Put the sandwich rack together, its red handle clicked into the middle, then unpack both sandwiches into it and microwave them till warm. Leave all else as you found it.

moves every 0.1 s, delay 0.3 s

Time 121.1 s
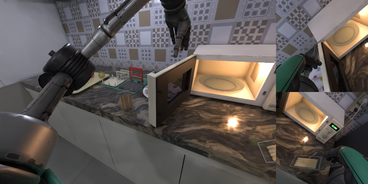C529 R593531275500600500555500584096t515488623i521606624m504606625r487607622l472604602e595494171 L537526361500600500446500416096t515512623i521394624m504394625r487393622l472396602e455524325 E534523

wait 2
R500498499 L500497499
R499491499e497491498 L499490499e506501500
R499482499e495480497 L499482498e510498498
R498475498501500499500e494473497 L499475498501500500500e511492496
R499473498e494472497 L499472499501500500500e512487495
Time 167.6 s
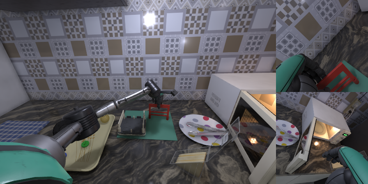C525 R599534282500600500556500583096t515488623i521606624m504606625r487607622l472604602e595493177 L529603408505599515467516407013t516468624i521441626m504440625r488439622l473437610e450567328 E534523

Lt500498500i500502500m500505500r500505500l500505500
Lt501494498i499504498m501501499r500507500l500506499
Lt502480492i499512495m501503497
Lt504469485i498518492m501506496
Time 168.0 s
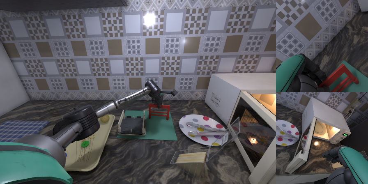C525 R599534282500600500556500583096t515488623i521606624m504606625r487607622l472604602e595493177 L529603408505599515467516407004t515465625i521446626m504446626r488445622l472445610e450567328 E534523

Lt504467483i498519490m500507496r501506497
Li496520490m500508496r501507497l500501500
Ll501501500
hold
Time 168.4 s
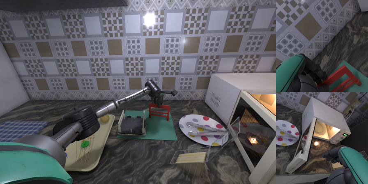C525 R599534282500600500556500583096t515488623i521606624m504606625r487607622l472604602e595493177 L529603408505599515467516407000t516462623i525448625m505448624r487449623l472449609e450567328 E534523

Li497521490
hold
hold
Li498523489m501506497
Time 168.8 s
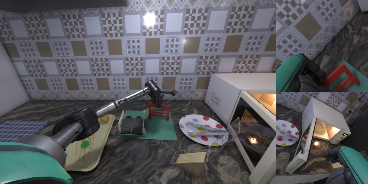C525 R599534282500600500556500583096t515488623i521606624m504606625r487607622l472604602e595493177 L529603408505599515467516407000t516461623i522447626m504449624r487452622l473450609e450567328 E534523

L500494500
L500483500
L500473500500503500500
L500466500500508500500t502469484
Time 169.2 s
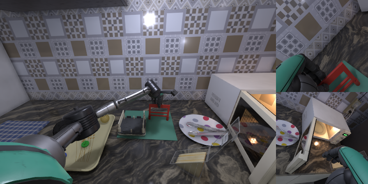C525 R599534282500600500556500583096t515488623i521606624m504606625r487607622l472604602e595493177 L529603408505599515467516407000t516461623i521446626m504449624r487452621l473450609e450567328 E534523

L498465500500513500500
L497466499500517500500e493485504
L494472498499519500500e490487502
L488478496499519500500
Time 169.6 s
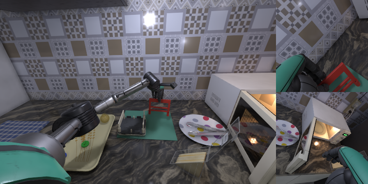C525 R599534282500600500556500583096t515488623i521606624m504606625r487607622l472604602e595493177 L529591408506599515460516410000t516461623i521446626m505449624r487452621l473450609e450564329 E534523

L481485493500519499500
L475492490500519499500t501470485i498523488r501505498
L470497488500519500500
L469499487500519500500
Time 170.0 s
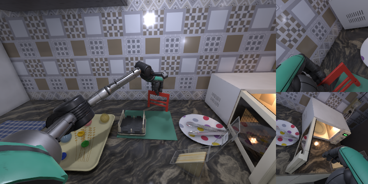C525 R599534282500600500556500583096t515488623i521606624m504606625r487607622l472604602e595493177 L526579407509599512436515424000t516461623i521446626m505449624r487452621l473450609e445558330 E534523

L469501487499519500500
L468501488499519500500
L468500488499519500500
L468500487499519500500
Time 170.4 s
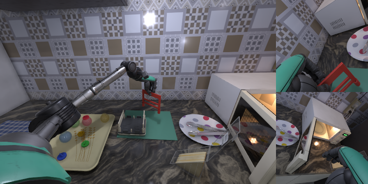C525 R599534282500600500556500583096t515488623i521606624m504606625r487607622l472604602e595493177 L514578402513599509418516445000t516461623i521447626m505449624r487453621l473450609e434559327 E534523

L469501487499519500500
L469501487499519500500
L469502488499519500500
L470503489499519501500
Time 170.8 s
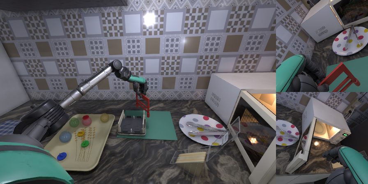C525 R599534282500600500556500583096t515488623i521606624m504606625r487607622l472604602e595493177 L500578396515599505406516470000t516461623i521447626m505449624r487453621l473450609e426559324 E534523

L476509490499519501500
L484517493499519501500e507500504
L492523496499518501500
L497524499500516500500t500470485i498523488m500505498
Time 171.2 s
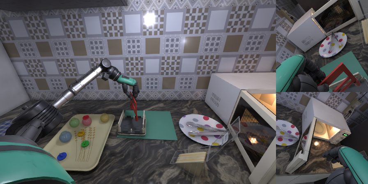C525 R599534282500600500556500583096t515488623i521606624m504606625r487607622l472604602e595493177 L488579391515599501401515498000t516461623i521447626m505449624r487453621l473450609e422558322 E534523

L500520500500512500500
L500509500
hold
hold
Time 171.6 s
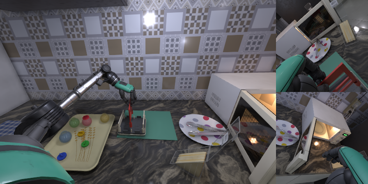C525 R599534282500600500556500583096t515488623i521606624m504606625r487607622l472604602e595493177 L485588389515599497404516523000t516462623i521447626m505449624r487452622l473450609e426560324 E534523

hold
hold
L504502502499500501500
L508505504
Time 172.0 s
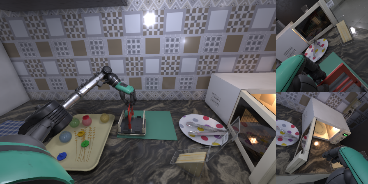C525 R599534282500600500556500583096t515488623i521606624m504606625r487607622l472604602e595493177 L485589389515599496404515525000t516462623i522447626m504449624r487452622l473450609e428560325 E534523

L507507503499500501500
L502508501500500501500
L499509500
L499510499
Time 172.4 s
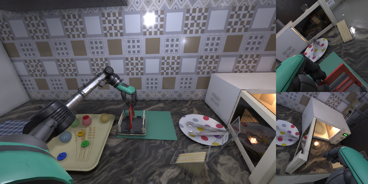C525 R599534282500600500556500583096t515488623i521606624m504606625r487607622l472604602e595493177 L487591390514599495404515525000t516462623i522447626m504449624r487452622l473450609e430560325 E534523

L500511499
L500511500
Lt499470485i497523488r502506497
L500503500
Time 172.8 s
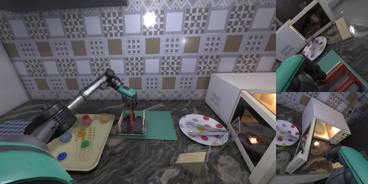C525 R599534282500600500556500583096t515488623i521606624m504606625r487607622l472604602e595493177 L487595390513599495404514525000t516462623i522447626m504449624r487452622l473450609e431562325 E534523

hold
Lr502507496
hold
L499505500
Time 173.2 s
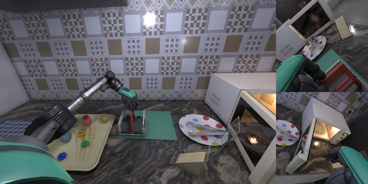C525 R599534282500600500556500583096t515488623i521606624m504606625r487607622l472604602e595493177 L487597390513599495404514525000t515462623i521447626m504449624r488452622l473450609e431563325 E534523

L499508500
L499510500
L499512500
hold
L499510500t504468483i498520490m500507496r500504498
L500504501
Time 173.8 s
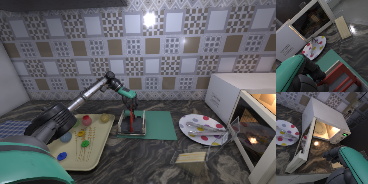C525 R599534282500600500556500583096t515488623i521606624m504606625r487607622l472604602e595493178 L487597391514599496404515525000t515461623i521447626m504449624r488452622l473450609e431563326 E534523

L500497501
L500491500
L500487500
L500489499
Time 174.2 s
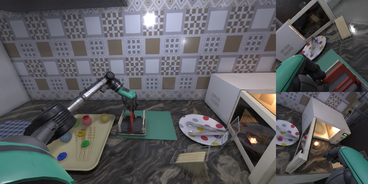C525 R599534282500600500556500583096t515488623i521606624m504606625r487607622l472604602e595494177 L487597390514599496404514525000t516461623i522447626m504449624r488452622l473450609e431563326 E534523

hold
L500497499
L500497500
hold
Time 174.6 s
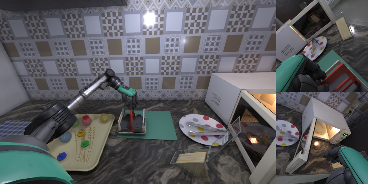C525 R599534282500600500556500583096t515488623i521606624m504606625r487607622l472604602e595493177 L487594390513599495404514525000t516461623i522447626m504449624r488452622l473450609e431562325 E534523

hold
hold
hold
Lt502469484i497521490r501505497
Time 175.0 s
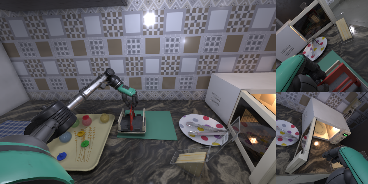C525 R599534282500600500556500583096t515488623i521606624m504606625r487607622l472604602e595493177 L487593390513599495404514525000t516461623i522447626m504449624r488452622l473450609e431561325 E534523

hold
L502499499
L511500499500499500500
L518500499500498500500
L521500499500497500500
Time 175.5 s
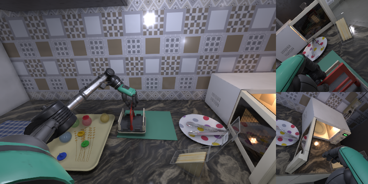C525 R599534282500600500556500583096t515488623i521606624m504606625r487607622l472604602e595493177 L487593390513599495404514525000t516461623i522446626m504449624r488452621l473450609e431561325 E534523

L518501499
L510504499500499500500
L503507499500499500500
L500509499
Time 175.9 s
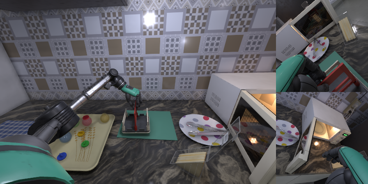C525 R599534282500600500556500583096t515488623i521606624m504606625r487607622l472604602e595493177 L493594390513599495404514523000t516461623i522446626m504449624r488452621l473450609e433562326 E534523

L499507500t501469484i497522489r501504498
L500504500
hold
hold
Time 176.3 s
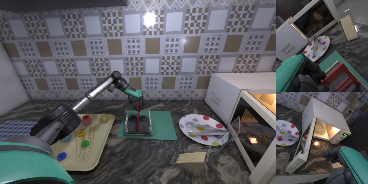C525 R599534282500600500556500583096t515488623i521606624m504606625r487607622l472604602e595493177 L496597390513599495403514521000t516461623i522446626m504449624r488452621l473450609e434564326 E534523

L500504500t500472487i497520490m501506497
Lt500487495i498509496m501503499r500502499
Lt500501500i500499500m499500500r500499500
Lm499499500l500499500
Lt500501500i501498500m500498500r500498500l500498500
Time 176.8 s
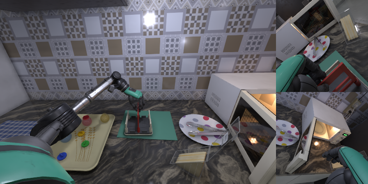C525 R599534282500600500556500583096t515488623i521606624m504606625r487607622l472604602e595493177 L496597390514599495403514521000t516461623i522446626m504449624r488452621l473450609e434564326 E534523

Lt500501500i500498500m500497500r500497500l500497500
Lt500503500i500496500m500496500r500496500l500495500
Lt499510500i500489499m500489500r500490500l499489500
Lt499511501i499490500m500488501r500485500l499485500
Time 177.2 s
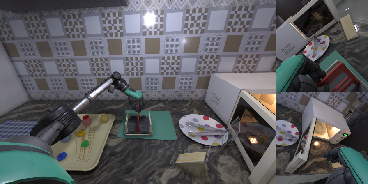C525 R599534282500600500556500583096t515488623i521606624m504606625r487607622l472604602e595493177 L496598390513599495403514521003t516464623i522444626m503447624r488450621l474449609e434564326 E534523

Lt499507501i499493500l499488501
Lt500502501m501496501r500492500l500492500
hold
Lt500499500
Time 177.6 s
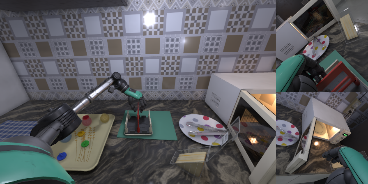C525 R599534282500600500556500583096t515488623i521606624m504606625r487607622l472604602e595493177 L496598390513599495403514521024t515473624i522434626m503435625r488437621l473435609e434564326 E534523

Lm500499500
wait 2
L500493500
L500486500e499492502
L500479500
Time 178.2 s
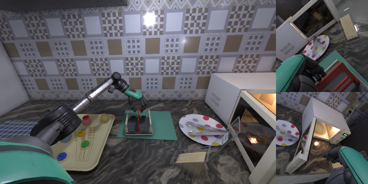C525 R599534282500600500556500583096t515488623i521606624m504606625r487607622l472604602e595493177 L496598390513599495403514521026t515474625i521433626m504433625r488432621l473430609e434564326 E534523

L500475500
L499478500
L500484500
L500491500
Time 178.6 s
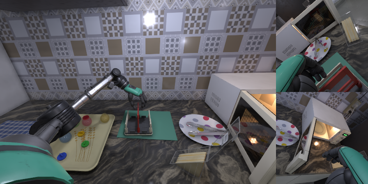C525 R599534282500600500556500583096t515488623i521606624m504606625r487607622l472604602e595493177 L496592390513599495403514521026t515474625i521433626m504433625r488432621l473430609e434562326 E534523

hold
hold
hold
Lt500501500i500498500
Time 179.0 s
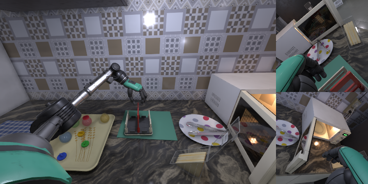C525 R599534282500600500556500583096t515488623i521606624m504606625r487607622l472604602e595493177 L496586390513599495403514521026t515474625i521433626m504433625r488432621l473430609e434559327 E534523

Lt500509501i500489502m500494501r500505498l500501500
Lt500523502i501475502m500481503r501520485l503514495
Lt500530500i502471500m501471502r502526467l506529479
Lt500529497i502475496m502471499r502520458l506528462
Lm502480497r501508466l501514460
Li501493498r501501480l500502475
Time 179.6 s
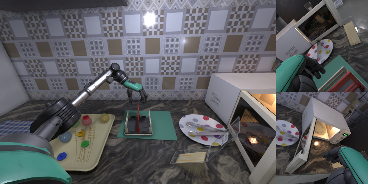C525 R599534282500600500556500583096t515488623i521606624m504606625r487607622l472604602e595493177 L496586390513599495403514521058t515489627i522414628m504420628r488447611l475440606e434559327 E534523

Ll500500492
Lr500499496l501500496
L504499496500498500500t500496501i500506501m500505500r500499498
L511499488500495501500i500505501
